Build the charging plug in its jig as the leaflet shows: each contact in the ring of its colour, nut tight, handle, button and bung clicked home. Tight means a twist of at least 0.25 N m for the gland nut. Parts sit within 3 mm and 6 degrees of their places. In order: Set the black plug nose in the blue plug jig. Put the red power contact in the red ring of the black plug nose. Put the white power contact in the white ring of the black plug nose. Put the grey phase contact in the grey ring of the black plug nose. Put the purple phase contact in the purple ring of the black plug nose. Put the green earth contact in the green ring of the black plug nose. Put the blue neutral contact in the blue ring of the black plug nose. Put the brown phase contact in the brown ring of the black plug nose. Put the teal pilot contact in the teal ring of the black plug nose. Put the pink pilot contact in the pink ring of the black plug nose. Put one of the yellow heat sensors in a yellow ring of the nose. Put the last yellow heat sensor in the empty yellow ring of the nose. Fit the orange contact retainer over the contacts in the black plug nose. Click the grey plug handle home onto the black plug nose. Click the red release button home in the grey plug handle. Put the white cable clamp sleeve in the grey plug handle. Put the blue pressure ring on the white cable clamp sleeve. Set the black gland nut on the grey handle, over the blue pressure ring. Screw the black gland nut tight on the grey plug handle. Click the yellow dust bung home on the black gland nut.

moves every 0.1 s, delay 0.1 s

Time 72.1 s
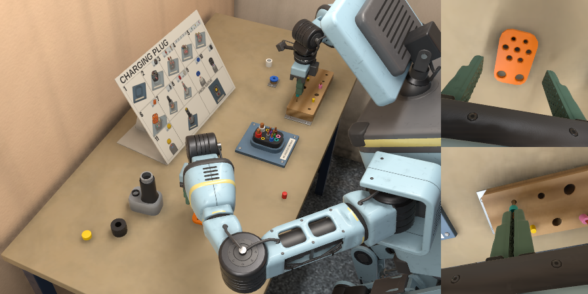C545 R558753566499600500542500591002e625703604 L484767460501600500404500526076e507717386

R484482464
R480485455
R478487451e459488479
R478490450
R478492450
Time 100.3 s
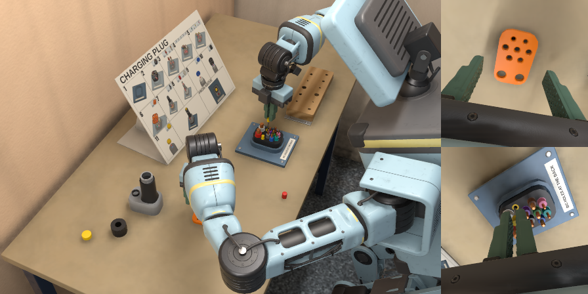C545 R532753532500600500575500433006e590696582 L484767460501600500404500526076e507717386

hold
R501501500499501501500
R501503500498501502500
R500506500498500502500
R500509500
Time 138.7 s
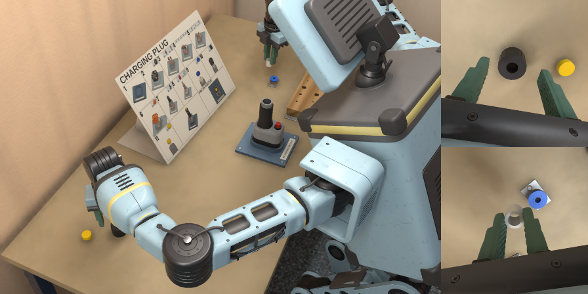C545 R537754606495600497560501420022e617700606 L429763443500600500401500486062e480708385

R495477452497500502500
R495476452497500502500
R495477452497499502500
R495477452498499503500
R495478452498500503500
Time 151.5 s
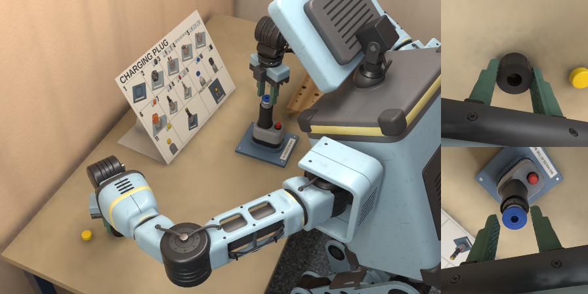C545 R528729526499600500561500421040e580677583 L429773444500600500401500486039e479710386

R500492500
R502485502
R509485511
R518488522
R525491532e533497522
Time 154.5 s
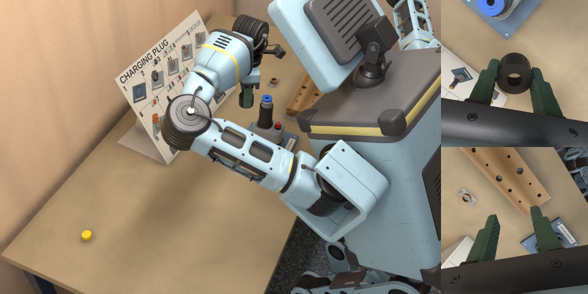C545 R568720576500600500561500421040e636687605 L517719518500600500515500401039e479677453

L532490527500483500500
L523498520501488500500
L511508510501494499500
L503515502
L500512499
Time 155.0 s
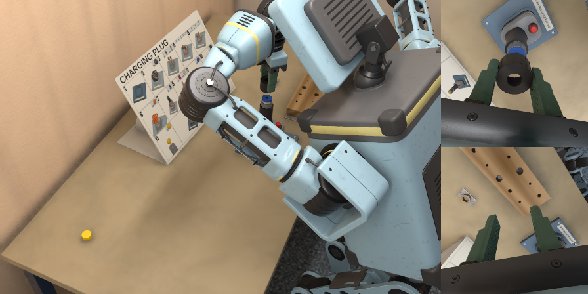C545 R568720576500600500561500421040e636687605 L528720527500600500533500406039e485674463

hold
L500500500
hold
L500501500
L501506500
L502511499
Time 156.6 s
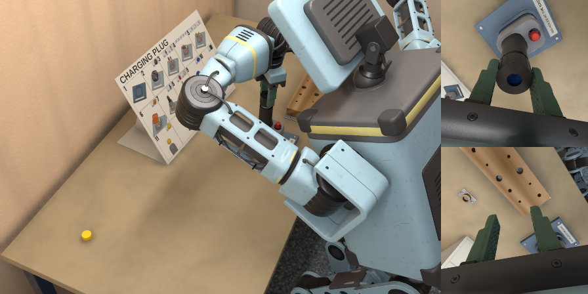C545 R568720576500600500561500421040e636687605 L528731527500600500533500406039e483679464

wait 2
L500502500500502500500
L500502500500513500500e500500500
L500502500500528500500
L500502500500543500500
L500502500500552500500
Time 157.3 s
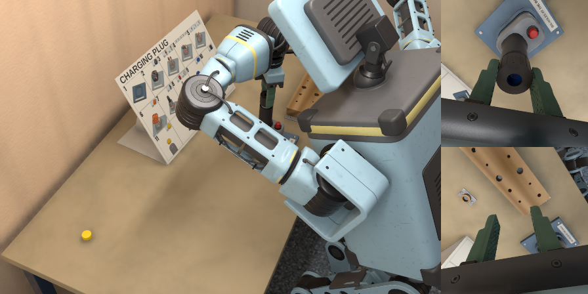C545 R568720576500600500561500421040e636687605 L528731527500600500505500400039e483681465

L500502500500556500500
L500502500500557500500
L500502500500557500500
L500502500500557500500e499509503
L500502501500557500500
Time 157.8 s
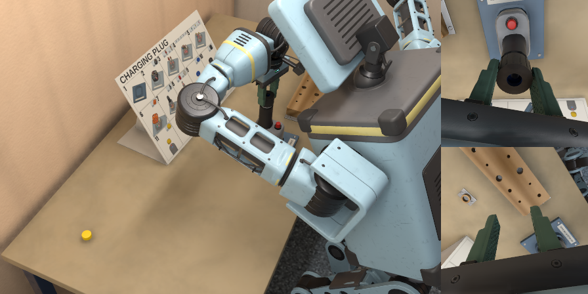C545 R568720576500600500561500421040e636686605 L528731527500600500417500444039e482688466

L500502501499557500500
L500502500499557500500
R500500500 L500502500500557500500
L500502500500558500500
L500502500499557501500
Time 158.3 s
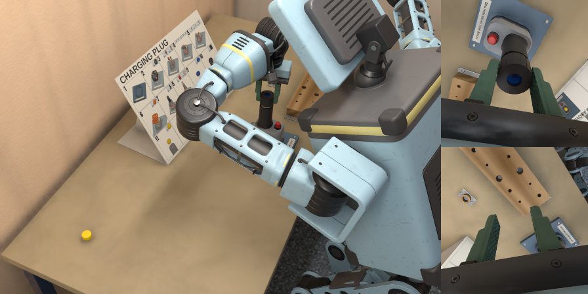C545 R568720576500600500561500421040e636686605 L528731527500600500411500546039e481693468

L500502500499556501500
L500502500500557501500e500507502
L500502500500556500500
L500502500499555501500e500499500
L500502500500555501500e500493498
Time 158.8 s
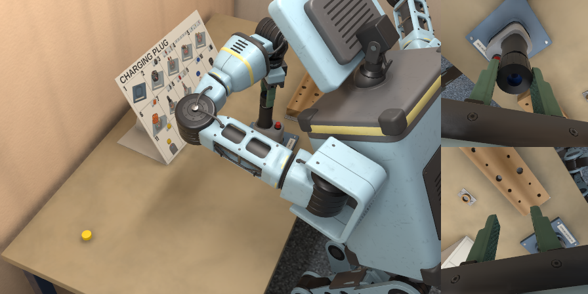C545 R568720576500600500561500421040e636686605 L528731527501600500494500600039e482696469

L500502500500555500500
L500502500499555501500
L500502500499556501500e501505503
L500502500500556500500e500493498
L500502500500555501500
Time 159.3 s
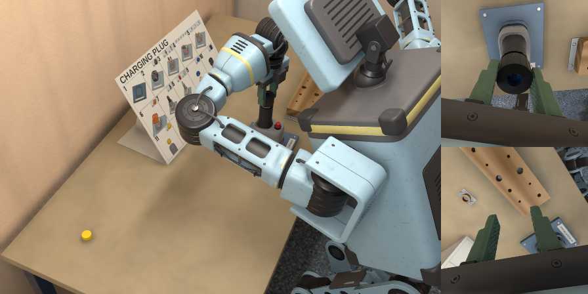C545 R568720576500600500561500421040e636686605 L528731527501600500582500557039e481696469

L500502500499556501500
L500502500499556501500e501505503
L500502500500550501500e500496499
L500502499500540501500e499491496
L500502500500526501500
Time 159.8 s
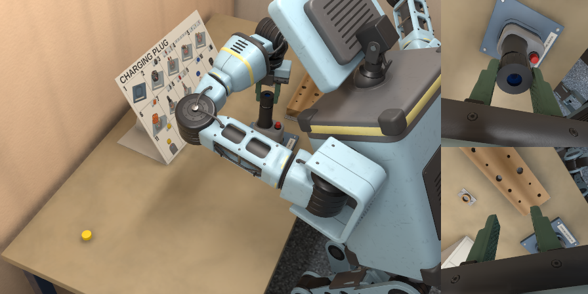C545 R568720576500600500561500421040e636686605 L528731527501600500593499464039e481695468

hold
hold
L500502500500501501510
L500502500500501501509
L500502500500500501500
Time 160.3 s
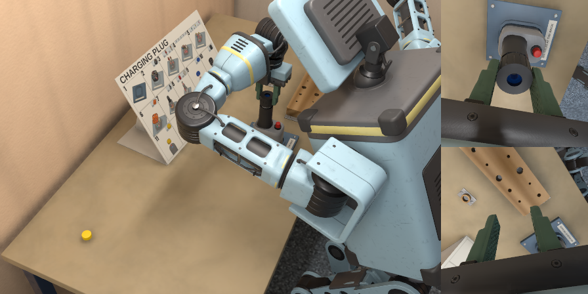C545 R568720576500600500561500421040e636686605 L528732527501600500586499450048e481695468

L500500500
hold
L500500500500490500500e500493498
L500500500500477500500e501482494
L500499500500463500500
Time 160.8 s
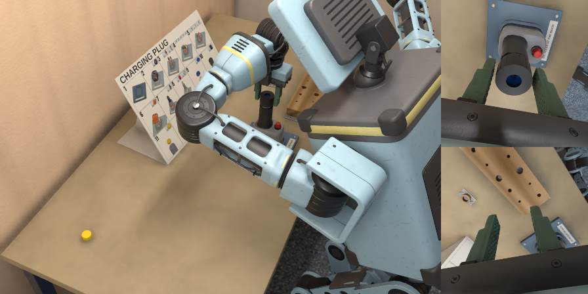C545 R568720576500600500561500421040e636686605 L529732527500600500591500459048e482691468

L500499500500452500500e501487496
L499501500500446500500
L500499500501445500500
L500499500501445500500e501487495
L500500499500445500500
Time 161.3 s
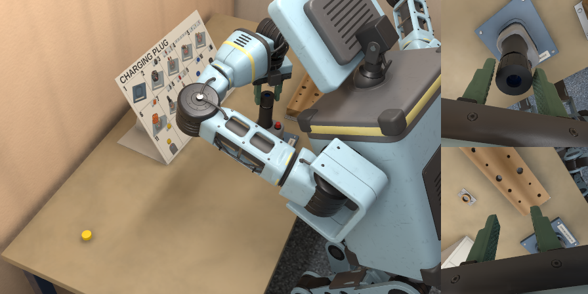C545 R568720576500600500561500421040e636686605 L529732527500600500587500548048e482685466

L500500500500445500500
L500500500501446500500
L500500500501446500500e503487496
L500500500501445500500
L500500500500446500500
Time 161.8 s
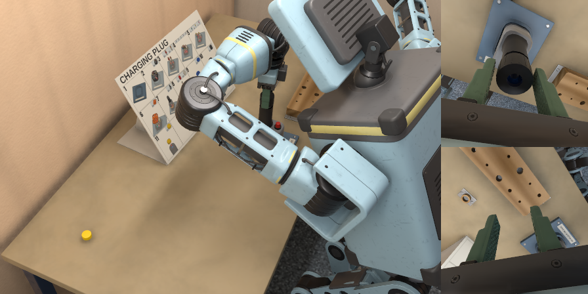C545 R568720576500600500561500421040e636686605 L528732527500600500503500600048e484678464

L500500500500447500500
L500500500501447500500
L501499500501446500500
L500499500500445500500
L500500500500446500500
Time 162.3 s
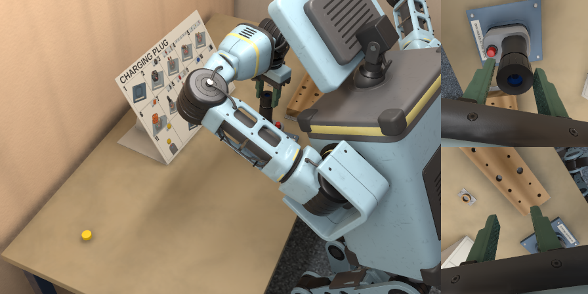C545 R568720576500600500561500421040e636686605 L529731527500600500417500556048e486673463

L500500500501446500500
L500500500501445500500e507484496
L500500500501445500500
L500500500500445500500
L500500500500445500500e511483498
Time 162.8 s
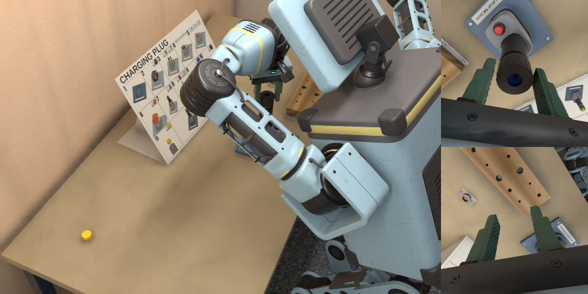C545 R568720576500600500561500421040e636686605 L528731527500600500409500458048e490665461

L500500500500445500500
L500499500501445500500
L500500500501445500500e514481497
L500500500500445500500
L500500500500446500500
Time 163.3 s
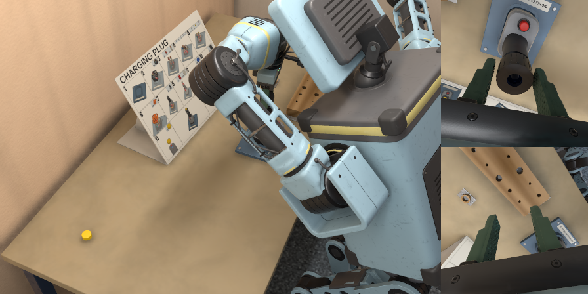C545 R568720576500600500561500421040e636686605 L528731527500600500489500401048e497655460

L500500500500451500500e509491499
L500500500500460500460e499501499
L500500500500474500460
L500500500500489500460
L500499500
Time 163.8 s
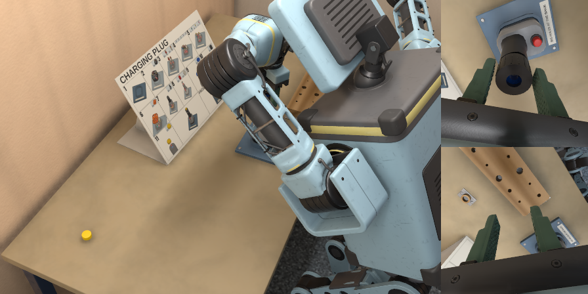C545 R568720576500600500561500421040e636686605 L528731527500600500557500418048e499653459

hold
L500500500500501500461
hold
hold
L500501500500514500500e488512501
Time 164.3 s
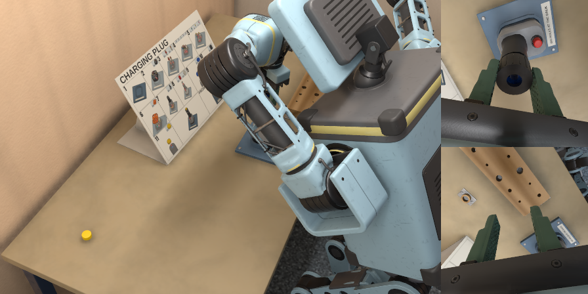C545 R568720576500600500561500421040e636686605 L528731527500600500557500418039e499653459

L500501500500530500500e480522502
L500501500500543500500
L500501500500552500500
L500501500500556500500
L500501500500557500500
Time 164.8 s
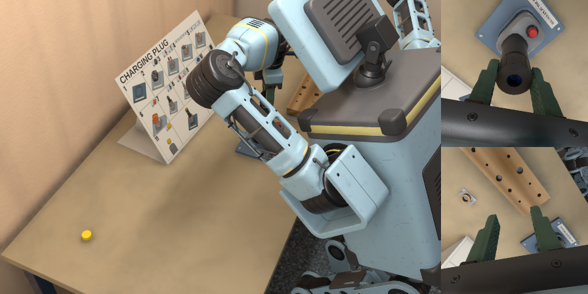C545 R568720576500600500561500421040e636686605 L529731527500600500491500400039e490664461

L500501500499557500500
L500501500499557500500e493514503
L500501500499557500500
L500501500499557500500
L500501500499557500500
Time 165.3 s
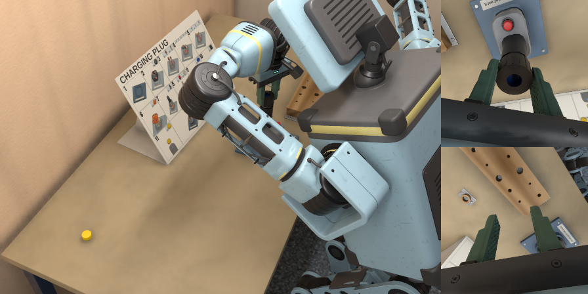C545 R568720576500600500561500421040e636686605 L529732527500600500408500461039e486673463

L500501500500556500500e495514503
L500501500500555500500
L500501500499553501500e498506502
L500501500499554501500
L500501500500556501500e498509503
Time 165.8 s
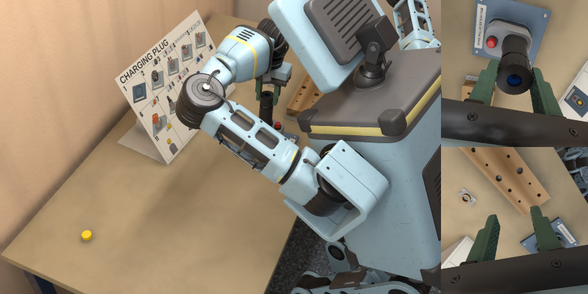C545 R568720576500600500561500421040e636686605 L529732527500600500419500558039e484679464

L500501500500557500500
L500501500500557501500
L500501500500556501500e498510503
L500501500500557501500
L500501500500557501500
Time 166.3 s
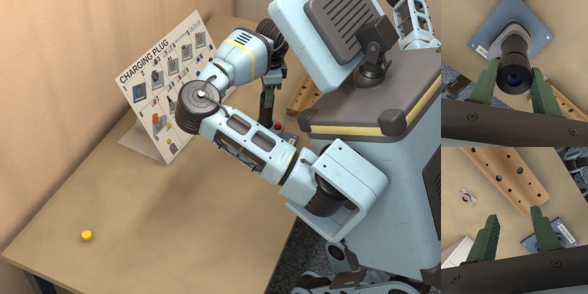C545 R568720576500600500561500421040e636686605 L528732527500600500511500599039e482685465

L500501500499557501500
L500501500499557500500e500508504
L500501500500557500500
L500501500500557501500
L500501500499556501500
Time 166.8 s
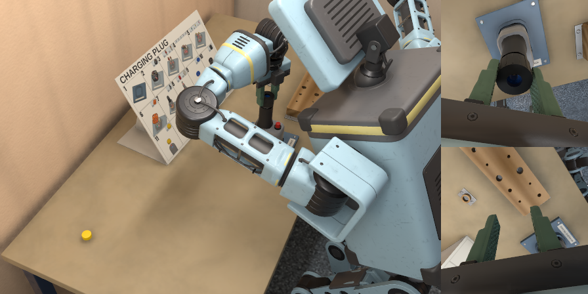C545 R568720576500600500561500421040e636686605 L528732527501600500592499538039e482691467

L500501500500549501500e500501501
L500501499500540501500
L500501500500524501500
L500501500500509501500
hold
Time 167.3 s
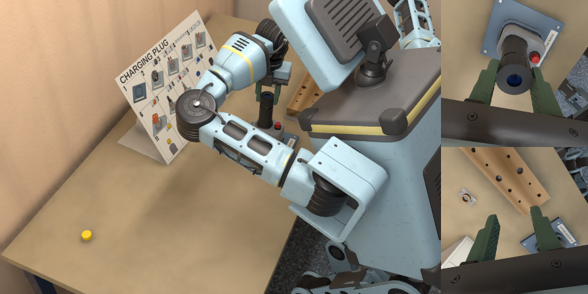C545 R568720576500600500561500421040e636686605 L529732527500600500595500469039e481693468

hold
L500501500500500501510
L500501500500500501509
hold
hold
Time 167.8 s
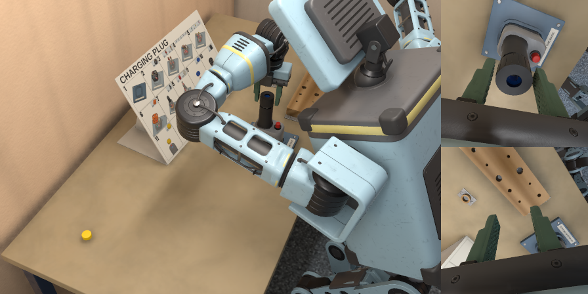C545 R568720576500600500561500421040e636686605 L529732527500600500595500469048e482693468

L500499500500494500500
L500499500500481500500
Re500501500 L500500500500467500500e500492497
L500500500500454500500
L500499500501446500500
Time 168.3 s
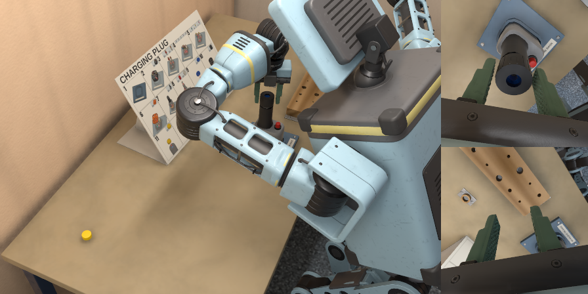C545 R568720576500600500561500421040e636686605 L529732527500600499599500514048e482690467

L500499500501444500500
L500500499500444500500e501488496
L500500500500443500500
L500500500501443500500
L500501500501443500500e501489495
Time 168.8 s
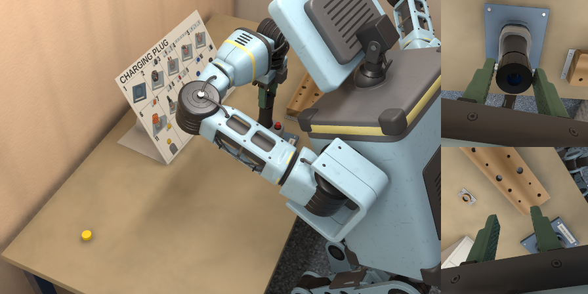C545 R568720576500600500561500421040e636686605 L529732527500600500536500593048e483684466

L499500500501443500500
L500499500500443500500e503486496
L500499500500443499500
L500500500501443500500
L500500500501443500500e505485496
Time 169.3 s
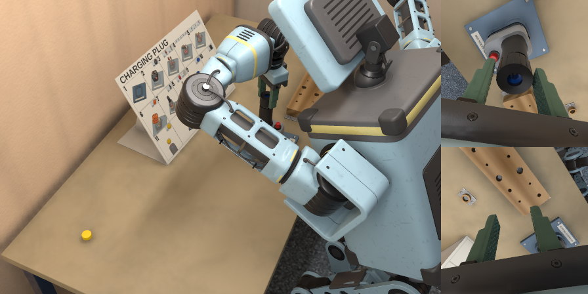C545 R568720576500600500561500421040e636686605 L528732527500600500435500576048e484677464

L501500500500443500500
L501500500500443500500
L500500500500443500500e507483496
L500500500501443500500
L500499500501443500500
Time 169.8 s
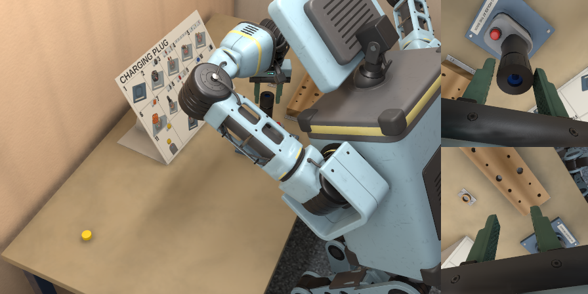C545 R568720576500600500561500421040e636686605 L528732527500600500402500480048e488668462

L500499500500443500500
L500500500500444500500e511482497
L500500500500444500500
L500500500500443500500
L500500500500443500500
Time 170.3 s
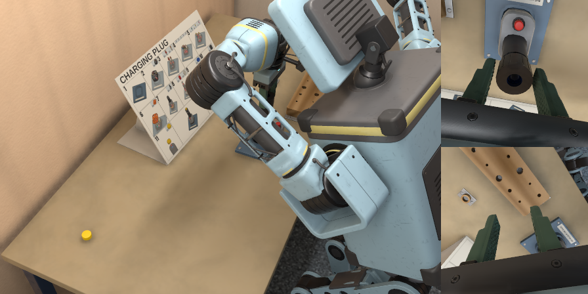C545 R568720576500600500561500421040e636686605 L529732527500600500471500404048e493659460

L500500500500443500500
L500500500501447500500
L500500500500455501500e506492499
L500500500500468500460
L499500501500485500460
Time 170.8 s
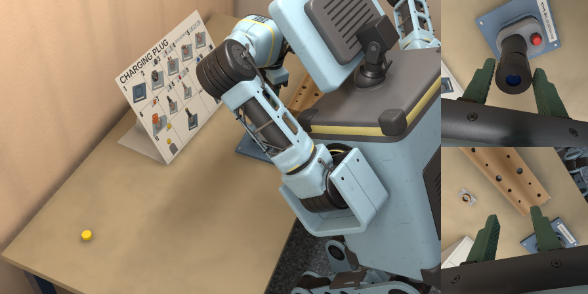C545 R568720576500600500561500421040e636686605 L529732527500600500555500416048e498653459

L500500500500496500460
L500499500500499500490
L500499500500500500490
L500499500500500500490
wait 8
L501499500500515500500e490511501
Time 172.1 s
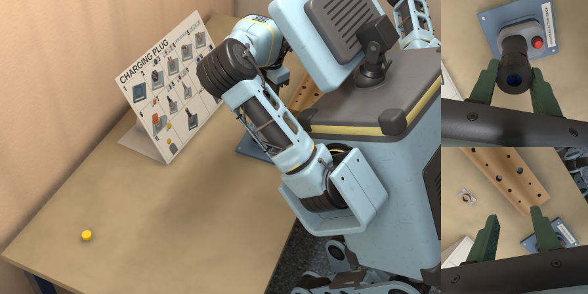C545 R568720576500600500561500421040e636686605 L528732527500600500558500419039e499653459

L501500500500531500500e482521503
L500500500500543500500
L500500500500552500500
L500500500499556500500
L500500500499557500500
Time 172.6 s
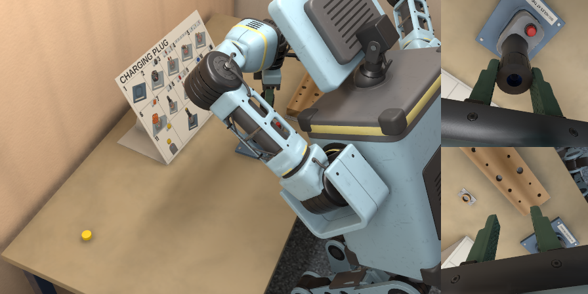C545 R568720576500600500561500421040e636686605 L529732527500600500481500402039e490664461

L500500500500557500500
L500500499500557500500e492515502
L500500499500557500500
L500500500499557500500
L500500500499557501500
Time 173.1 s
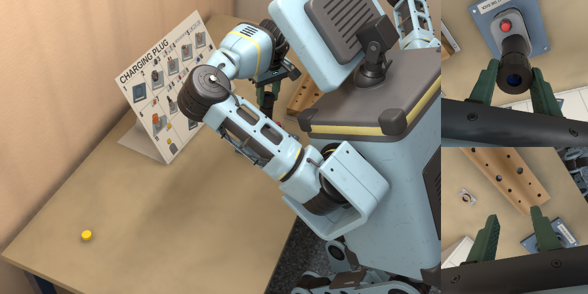C545 R568720576500600500561500421040e636686605 L529732527500600500405500470039e485673463

L500500500499557501500e496513504
L500500500500555500500
L500500500500554500500e499505502
L500500500500554501500
L500500500500555501500
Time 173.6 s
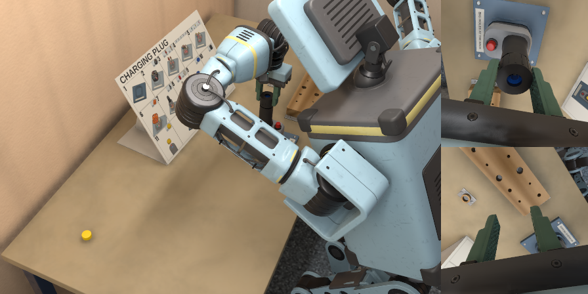C545 R568720576500600500561500421040e636686605 L529732527501600500425500567039e484679464

L500500500500557501500e498511504
L500500500500557501500
L500500500500557500500
L500500500500557500500e498511503
L500500500500557500500
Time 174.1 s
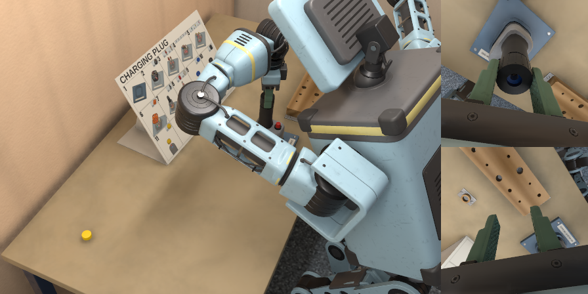C545 R568720576500600500561500421040e636686605 L529732527500600500522500598039e482686466

L500500500500557500500
L500500500500557500500e499508502
L500500500500557500500
L500500500500558500500
L500500500500557500500
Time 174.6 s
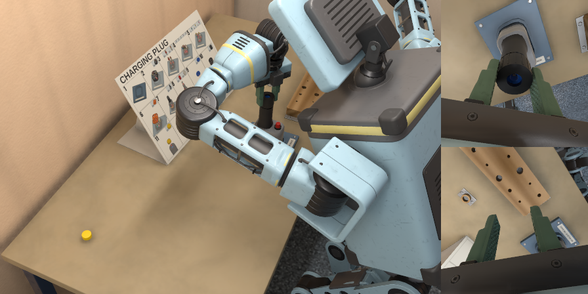C545 R568720576500600500561500421040e636686605 L528732527500600500596500527039e482691467

L500500500500550500500
L501499500500539500500
L501499500500524500500
L500499500500509500500
hold
